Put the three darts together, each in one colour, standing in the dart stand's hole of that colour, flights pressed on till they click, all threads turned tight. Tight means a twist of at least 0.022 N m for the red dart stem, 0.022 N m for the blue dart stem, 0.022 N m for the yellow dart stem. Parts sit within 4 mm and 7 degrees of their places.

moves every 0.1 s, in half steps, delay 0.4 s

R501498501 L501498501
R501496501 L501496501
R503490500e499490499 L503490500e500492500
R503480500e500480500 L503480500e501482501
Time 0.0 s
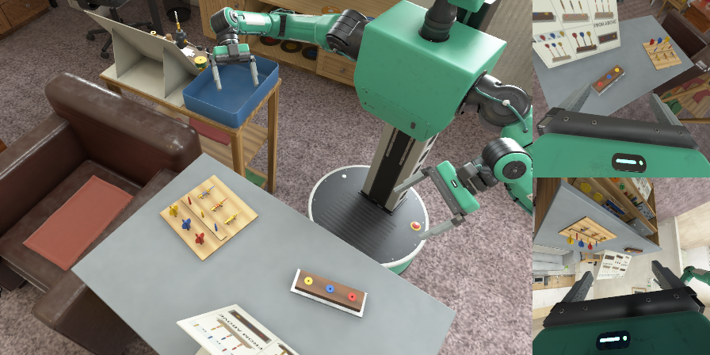C553 R475694485521554419595510531110e514707596 L577678359427567484474495596110e690692341

R503470500e500470500 L504472502e501472501
R501464501e500464500 L503464503e500464500
R501456501e497456500 L501456501e499458499
R501448501e494454500 L501448501e494456497
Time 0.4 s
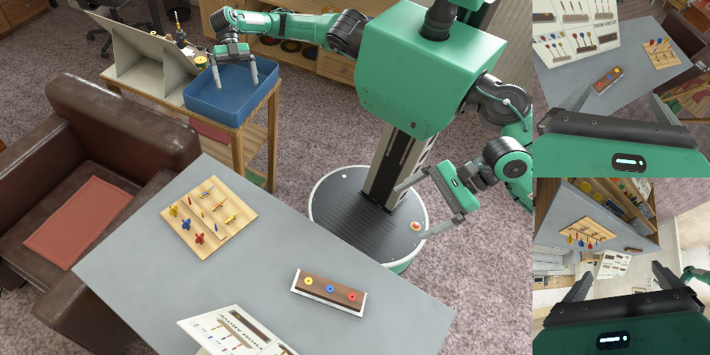C553 R475692485521554419595510531110e514705595 L577676358427567484474495596110e690690341

R503444500e493454498 L503446500e492456497
R503450500e497454500 L503452500e496458498
R503454500e499454501 L503454500e499458499
R503460503e500458500 L501458501e500460500
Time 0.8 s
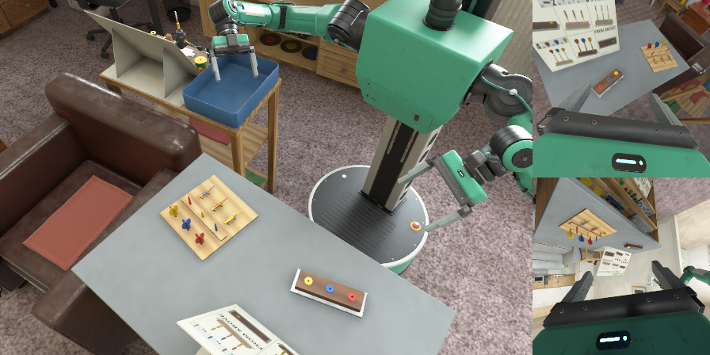C553 R475683485521554419595510531110e513696595 L577666359427567484474495596110e689681341

R503458503e500458500 L501458501e500460500
R501456501e499456499 L501458501e500460500
R503454500e497456500 L503456500e500458500
R503456500e497458500 L503458500e500460500
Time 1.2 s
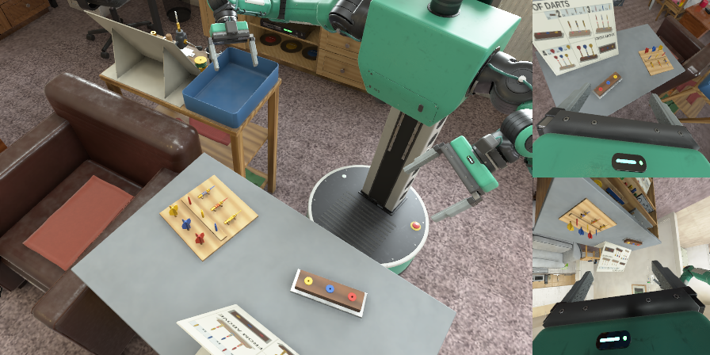C553 R475673485521554419595510531110e513687595 L577656359427567484474495596110e689672341

R503460500e500460500 L503460500e500462500
R501458501e500458500 L504458502e500460500
R501458501e500456500 L503458503e500460500
R503456500e500456500 L501456501e500458500
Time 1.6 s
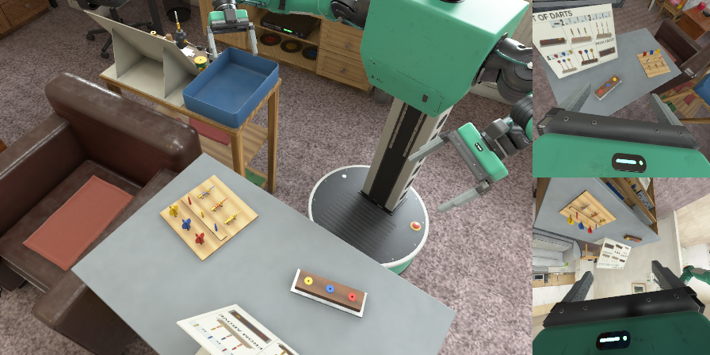C553 R475662485521554419595510531110e513677595 L577646359427567484474495596110e689663341

R503452500e497454500 L503452500e497456500
R501454501e499454501 L503454500e500458500
R503454503e499454501 L501454501e499456499
R504456502e497456500 L501456501e499458499
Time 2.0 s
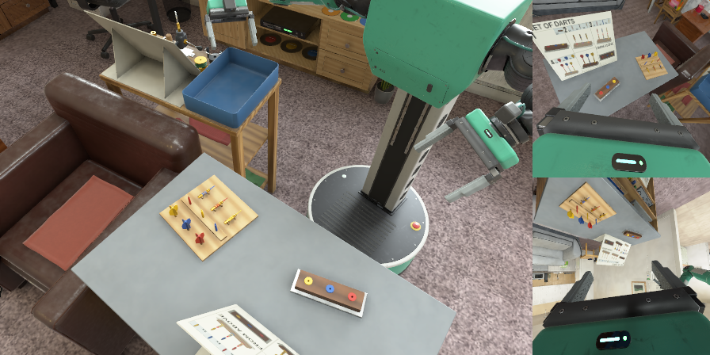C553 R475653485521554418595510531110e513668595 L577637359427567484474495596110e689654341

R503460500e499460499 L504460502e500462500
R503460500e499460499 L504460502e501462501
R501458501e500458500 L503458500e500460500
R501456501e500456500 L503458500e500460500
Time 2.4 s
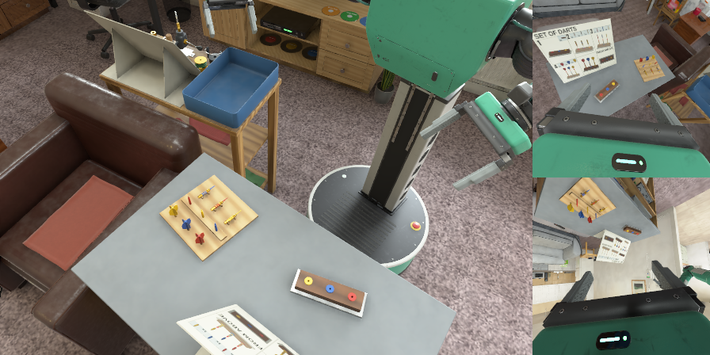C553 R475645485521554419595510531110e513659595 L577628359427567484474495596110e689644341

R501454501e497454500 L501456501e499458499
R504456502e497456500 L501456501e499458499
R504462502e500460500 L503462500e501462501
R503470500e504464502 L504470502e507466504
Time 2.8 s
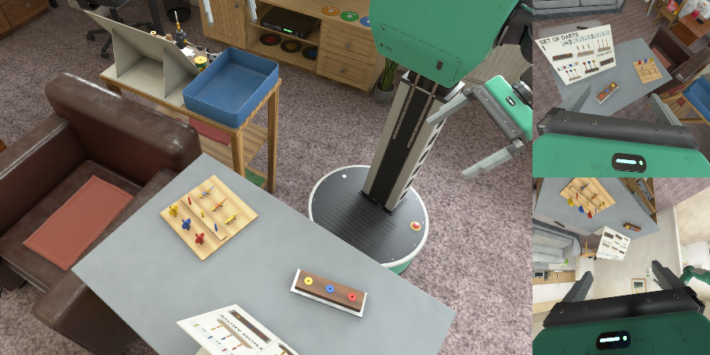C553 R475636485521554418595510531110e513650595 L577620359427567484474495596110e689635341

R503480500e503474500 L504480502e506476503
Re500488500 Le501490501
R501496501 L501496501
hold
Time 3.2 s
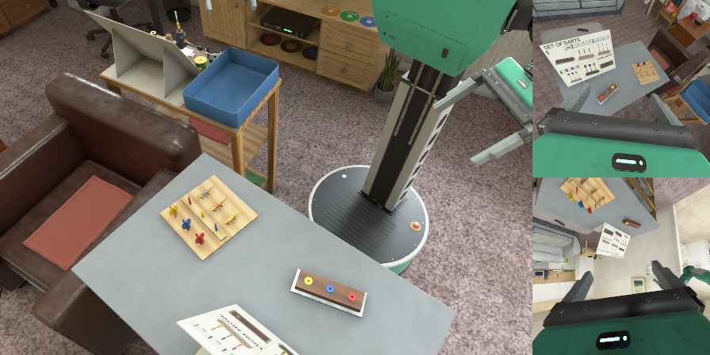C553 R475628485521554418595510531110e514641595 L577612359427567484474495596110e690627341

hold
hold
hold
B502499506
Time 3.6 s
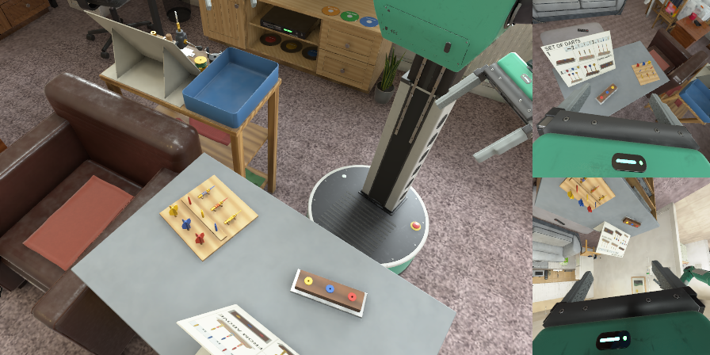C553 R475627485521554419595510531110e514640595 L577611359427567484474495596110e690625341

B508496519
B514493536
B520491550
B525489560
B527488566
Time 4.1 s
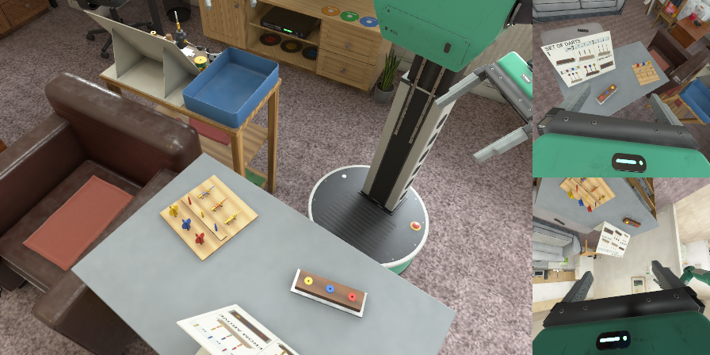C553 R475627483522554419594510532110e510640592 L578611358427567483473495596110e692625343

B527488567
B525488563
B521490554
B516493541
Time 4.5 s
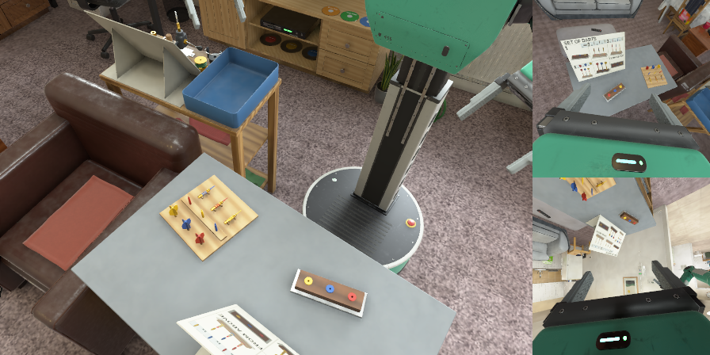C553 R468627456535554423588510547110e483640567 L589611349431567472458495591110e705626353

B510496524
R506496504
hold
hold
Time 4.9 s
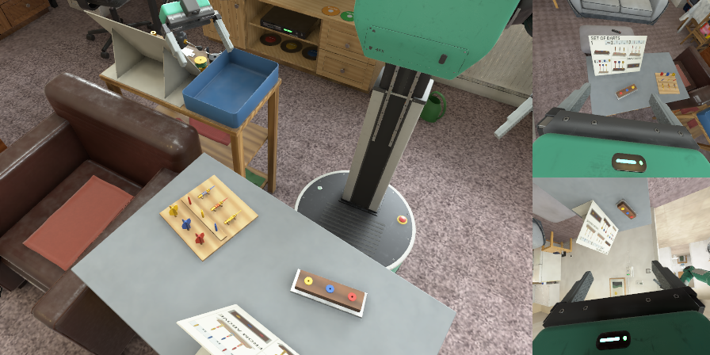C553 R465628423549554431578509562110e462640540 L604611341438567460442495581110e717625365

hold
hold
E499500
E486504
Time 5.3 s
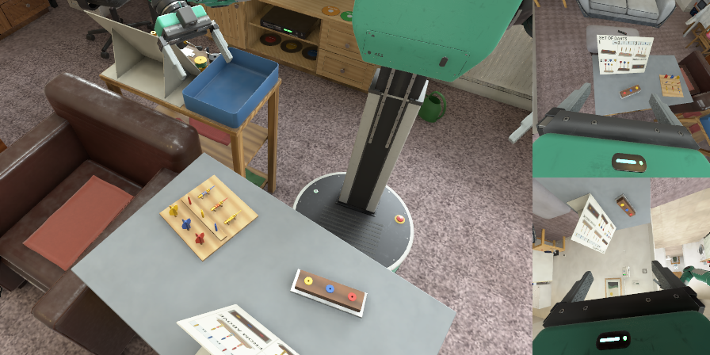C553 R466627421550554432577510563110e461640538 L606611341438567458441495580110e718625366

E459511
E428519
E409524
E412523
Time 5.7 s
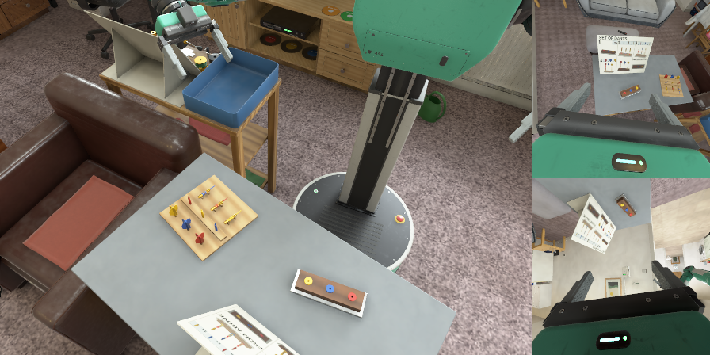C553 R465627420549554432577510563110e461640538 L606611340438567459441495580110e718625366

E436517
hold
R503498503
hold
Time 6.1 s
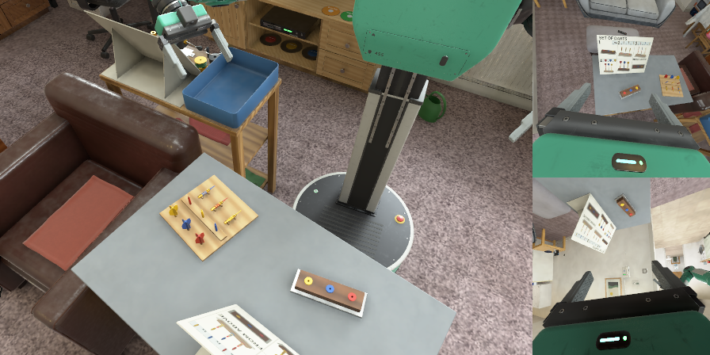C553 R466627420549554432577510563110e461640538 L606611340438567458441495580110e718625366

hold
hold
hold
hold
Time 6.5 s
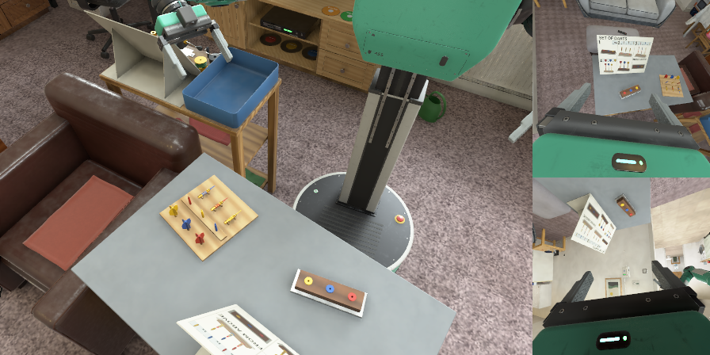C553 R466627420549554432577510563110e461640538 L606611340438567459441495580110e718625366

L500498503
L495500506500504503500
L485502511502510504500
L475504516500514506500e491506495
L463504521501520508500e490506494
L452504527502524513500e484512491
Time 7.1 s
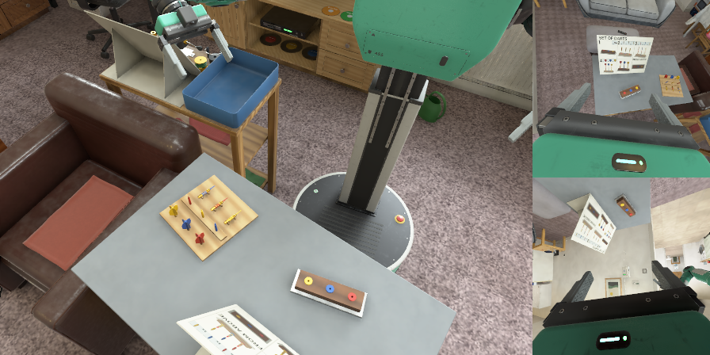C553 R466627420549554432577510563110e461640538 L605611341437566460442494582110e717626366

L444504533504528517500e484518491
L439502539503532521500e483520493
L434500548503534524500e477522490
L430494552503536527500e472524486
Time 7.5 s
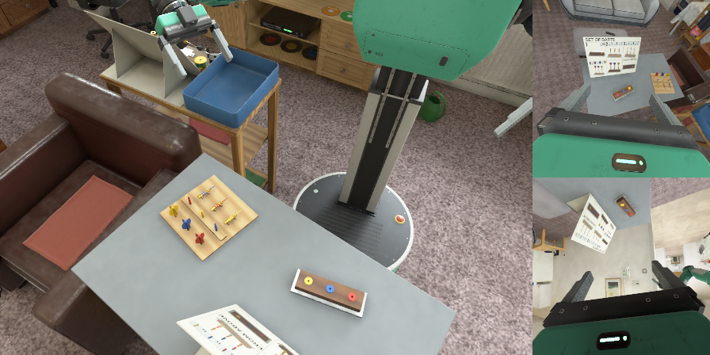C553 R466627420549554432577510563110e461640538 L597612345428563470454490588110e715628364

L427488555503536532500e471528488
L427482558505536539500e468530491
L430478558505532542500e467532489
L434472554507528546500e464534489
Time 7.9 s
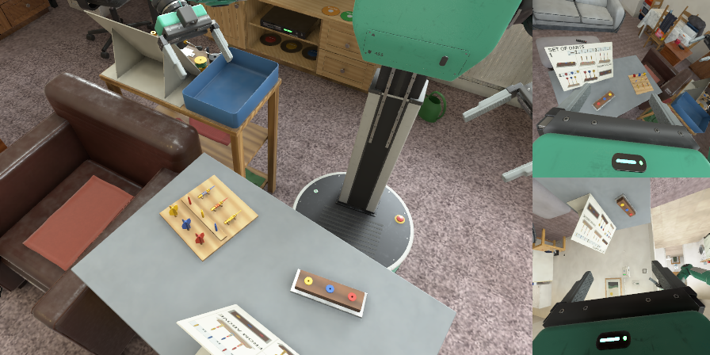C553 R466627420549554432577510563110e461640538 L580612355412547494484482597110e710632361

L436468551509524550500e460536491
L442464542510516552500e458536493
L448464531513508552500e454536494
L452468521514500550500e451538494
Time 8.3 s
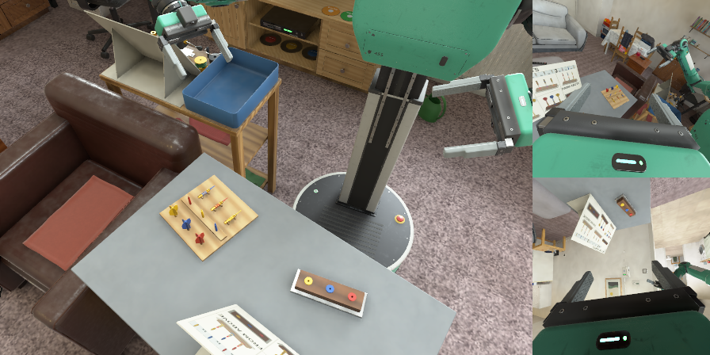C553 R466627420549554432577510563110e461640538 L566608366403522515510478597110e702639359

L454474510517492547500e449540495
L457484497520484544500
L461496487521476537500e446540500
L463512478522470530500e446538503
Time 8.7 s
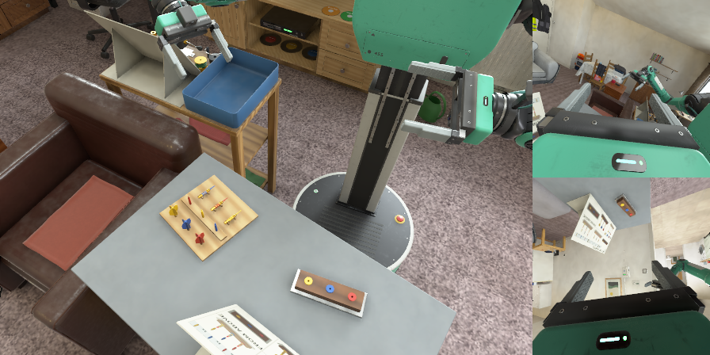C553 R466627420549554432577510563110e461640538 L554601372404483522526476594110e693646357

L464530471524464521500e446534503
L467546471523460513500
L469564472521456503500e447532506
L473580476519454493500e447530509
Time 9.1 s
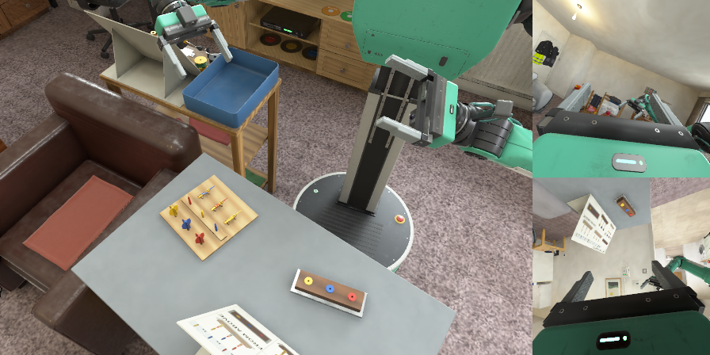C553 R465627421549554432577510563110e461640538 L543601368412453498516467593110e681654357

L478592483519456485500e450528509
L482602490518458476500e450526509
L490606499515460471500e450524512
L496608507512462465500e450520512
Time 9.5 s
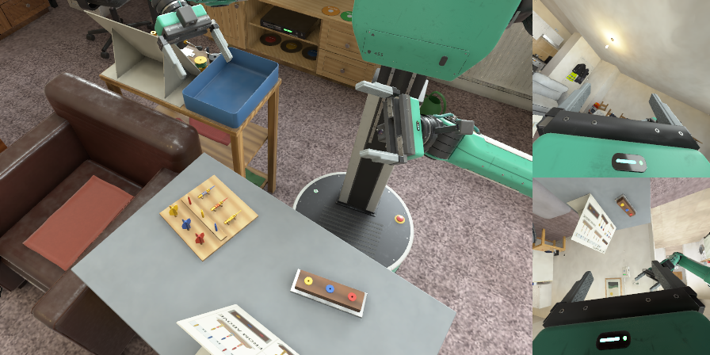C553 R465627421549554432577510563110e461640538 L536617363418456463486452587110e670661358

L502610515510464461500e453518511
L510604522509468457500e454518513
L516598527507474456500e458518514
L520590531506478457500e462516512
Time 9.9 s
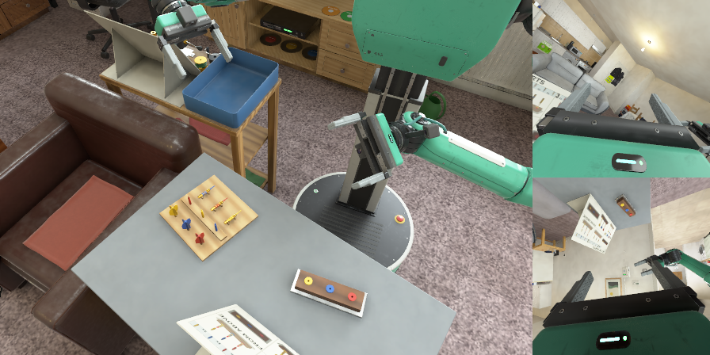C553 R465627421549554432577510563110e461640538 L533637362425476439455450574110e659666361

L525580533503480460500e464512514
L526570531502482462500e465510512
L526560531502486464500e471510512
L526550528501490469500e475508510
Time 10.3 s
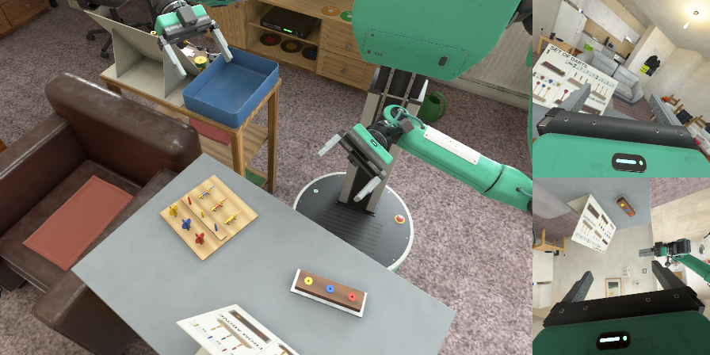C553 R466627421549554432577510563110e461640538 L536661369437505422425469558110e651670363

L524540524500492473500e479506508
L522530520499492477500e481504507
L517522517500494482500e485504505
L511514512501498487500
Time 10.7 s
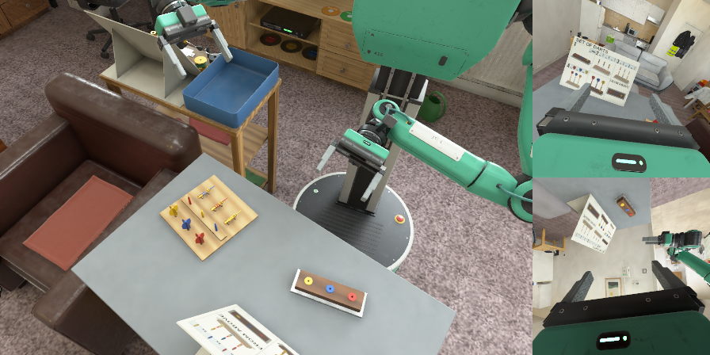C553 R465627421549554432577510563110e461640538 L541674375448520417414489550110e645672366

L507506507
hold
hold
hold
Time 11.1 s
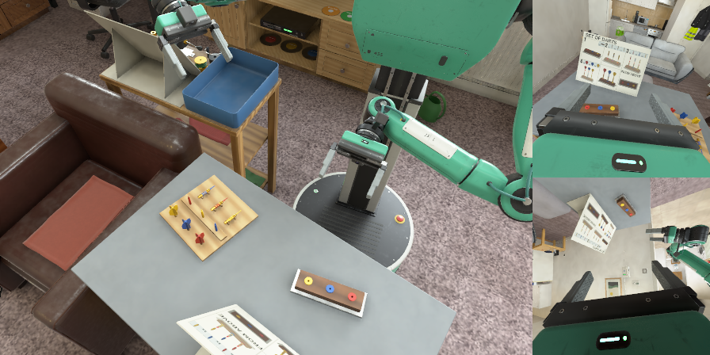C553 R465627421549554432577510563110e461640538 L544679378454526415412500548110e642673367

hold
hold
L504498501
L506498502
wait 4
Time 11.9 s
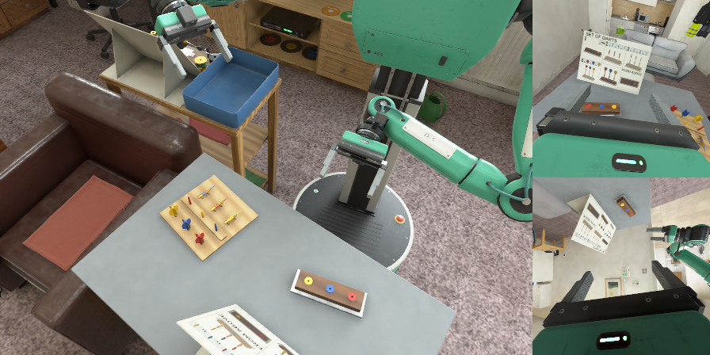C553 R465627421549554432577510563110e461640538 L544679378454526415412500548110e642673367

L501496501
hold
L501498501
hold
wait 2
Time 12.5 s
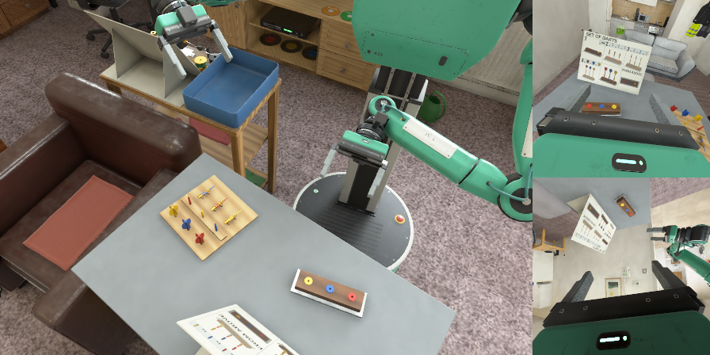C553 R466627421549554432577510563110e461640538 L544679378454526415412500548110e642673367

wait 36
R506496500499500499500
R510492495497502495500
R513488488495502488500
R519482482492502482500
R521476476490504475500
R524472473488506468500e501510493
R524464467486508461500e501510493
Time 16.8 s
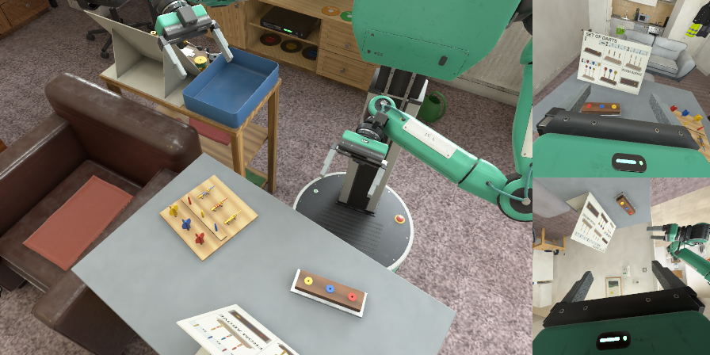C553 R467626419551550430578507562110e461641537 L544679378454526415412500548110e642673367

R523458465484508454500e501514490
R518454462485510447500e502520486
R512450460486512440500e503522484
R503448457487514433500e503524481
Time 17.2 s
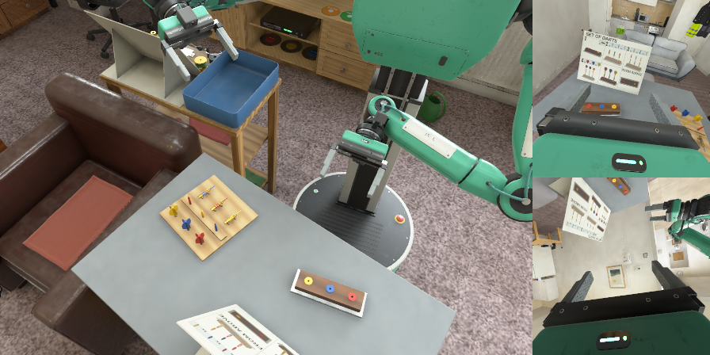C553 R470622414557535426580496560110e461643535 L544679378454526415412500548110e642673367

R490450457490514427500e502526480
R479456455495514421500e501526477
R469468451499516414500e504528477
R459484447503516409500e504530474
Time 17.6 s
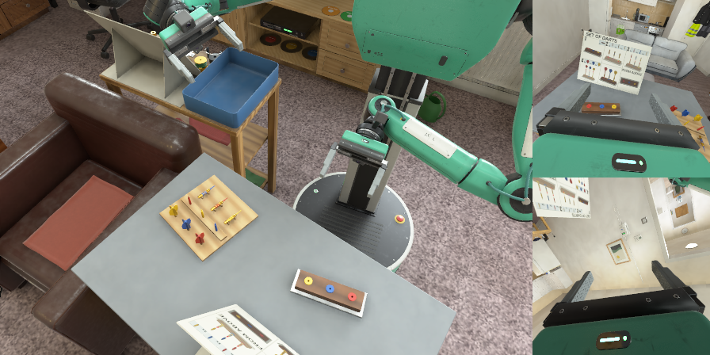C553 R473610403557498418576463554110e461647532 L544679378454526415412500548110e642673367

R450506445508514406500e502530470
R445530441517514403500e502528467
R449558436524514401500e504528466
R461586436529514398500
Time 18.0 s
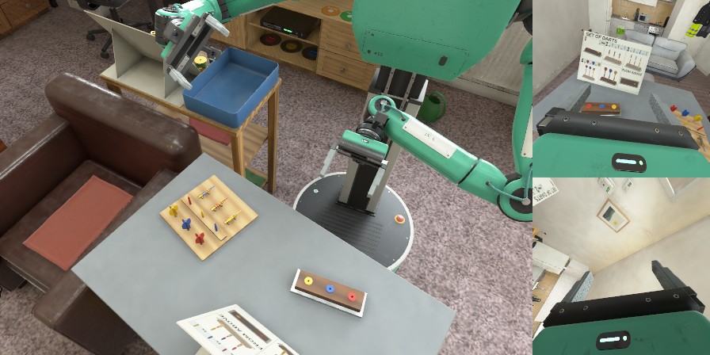C553 R466604392535467412545424547110e461652527 L544679378454526415412500548110e642673367

R478614435536512399500e501524463
R501640439544510402500e500522460
R522660448551508403500e499520459
R533668460556510403500e496518456
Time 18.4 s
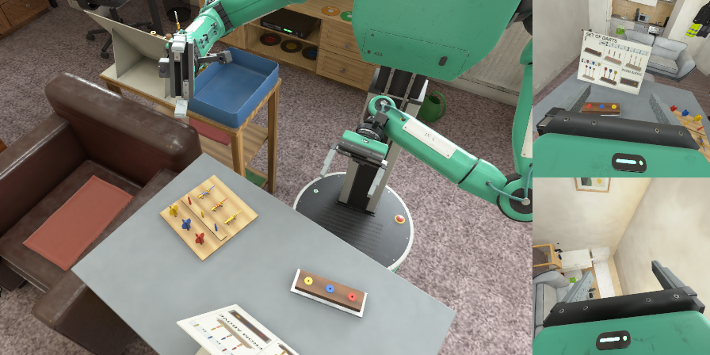C553 R456613380504467406491406533110e462658520 L544679378454526415412500548110e642673367

R542664468559512400500e484506449
R555644480561510401500e468484442
R566622497564510410500e455466442
R572604518569512419500e451456443
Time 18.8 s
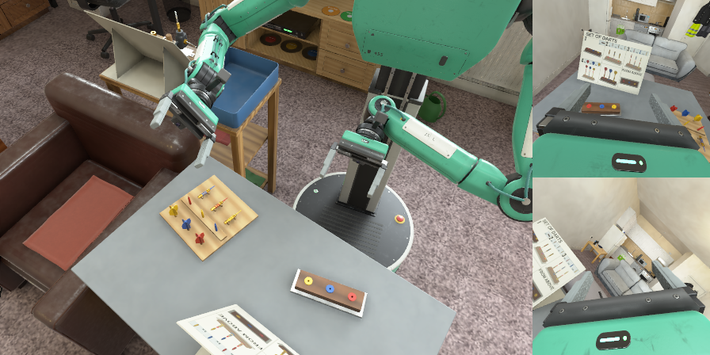C553 R456645368485506401428431507110e462663511 L544679378454526415412500548110e642673367

R571590541572516428500e456452447
R566576561574520437500e462452453
R558560576576520447500e465454458
R549542586577520456500e468454461
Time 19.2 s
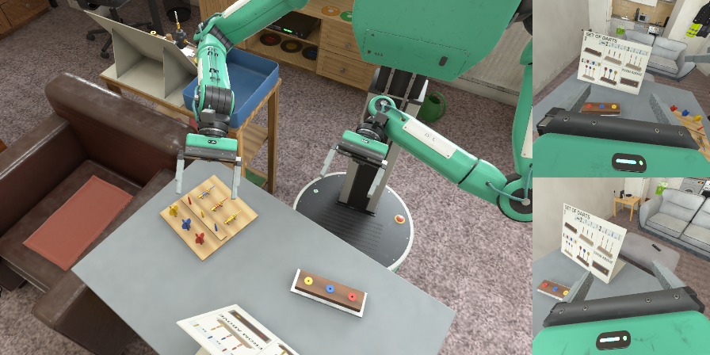C553 R469676365498557418400494498110e455659499 L544679378454526415412500548110e642673367

R541524592574520464500e473456468
R531508594572520473500e477458472
R523496592568518477500e480460474
R517484587564516482500e482464478
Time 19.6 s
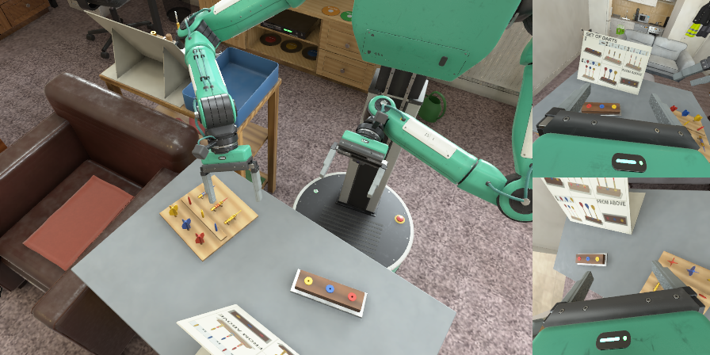C553 R483693381524590464410535527110e447648491 L544679378454526415412500548110e642673367

R510476579559514488500e485468484
R507472570550512491500e489472485
R504470562545510494500e491476489
R500470551539508495500e491478489
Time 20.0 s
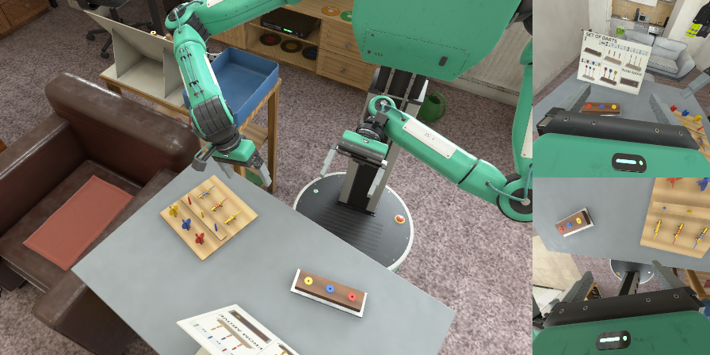C553 R488693401538592507422528556110e443639487 L544679378454526415412500548110e642673367

R500472540532506497500e492482491
R499478531524504497500e495486493
R501482523517504499500
R501488514511502499500
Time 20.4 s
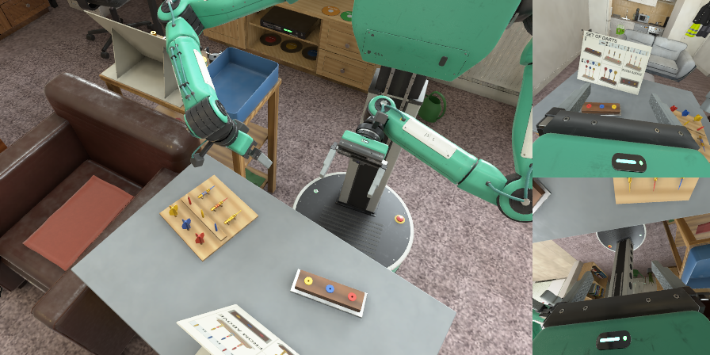C553 R488687414543584532428512568110e440633485 L544679378454526415412500548110e642673367

R502494507
hold
hold
R504498501
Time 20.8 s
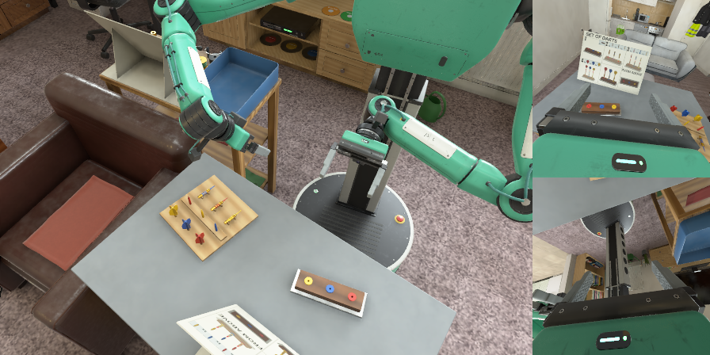C553 R488683420546577544430500572110e440631485 L544679378454526415412500548110e642673367

R504498501500500500491
R498506496 L504508501
R492518488500500500476 L504524501
R484540475 L503550500
R475560462499500501473 L503576500
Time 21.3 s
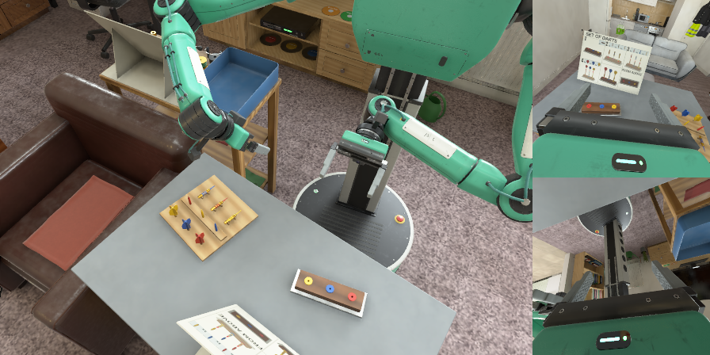C553 R488683420546577545430500572109e440631485 L544679378454526415412500548110e642673367

R467576452 L503596503
R463586448500500500484 L503608503500500500500e510520525
R461594447 L504604501e504518522
R464598447499500501491 L503592503e503518521
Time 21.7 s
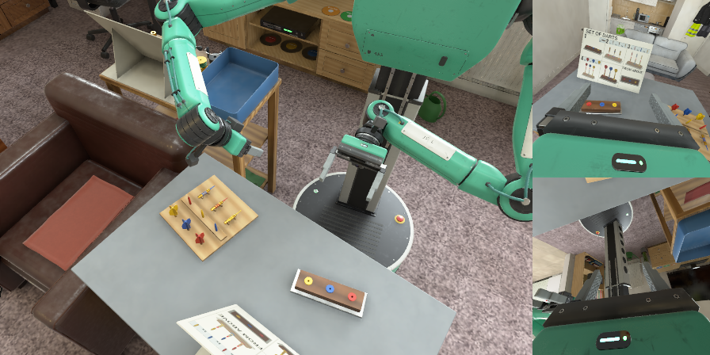C553 R484691415546576545430500572056e441636480 L544689378454526415412500547110e645676370

R467590452 L503568503e500514518
R472578459499500504497 L506542502e499508513
R480556471 L504520501
R489536482499500501500
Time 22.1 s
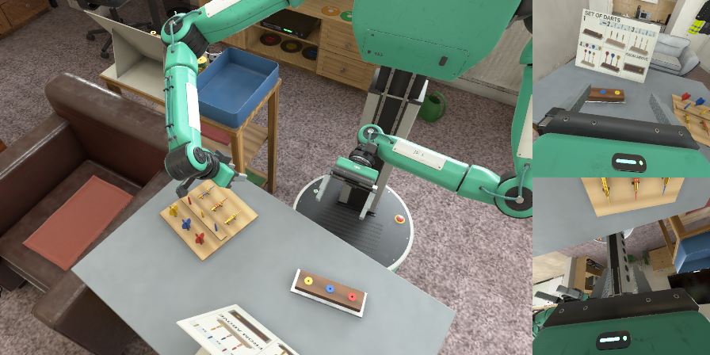C553 R475712403547576545430501572031e447645468 L544712378454525415412500547110e646680375

R494518492
R500504497
hold
hold
